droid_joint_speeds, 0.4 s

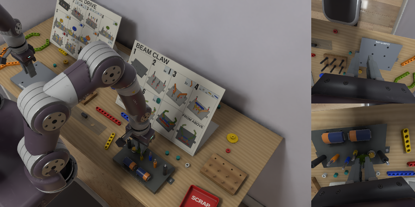R joints 12 18 45 104 0 14 -18, 356 -251 64, 0 0 -100, -10 99 0, 14. L joints 26 -1 36 121 0 23 -26, 291 300 156, 0 0 -100, -1 100 0, 23. Torso joints 646. Base. Camera -52 -657 1029, 49 40 -78, 64 -77 0

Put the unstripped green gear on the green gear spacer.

[0.00, 0.06, 0.03, -0.04, 0.00, -0.05, 0.00, 1.00, 0.00, 0.00, 0.00, 0.00, 0.00, 0.00, 0.00, 0.75, 0.000, 0.000, 0.000, 0.000]
